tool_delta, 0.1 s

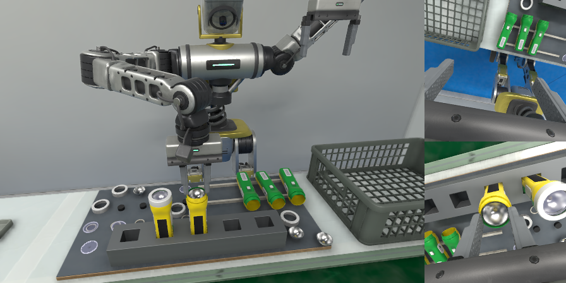R -42 327 439, 0 100 0, -99 0 -12, 36. L 297 68 671, 0 100 0, -99 0 -12, 110. Base. Camera 520, -1 44 90, 100 2 0

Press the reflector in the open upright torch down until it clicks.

R500500500500500500471 L500500500 B500500500
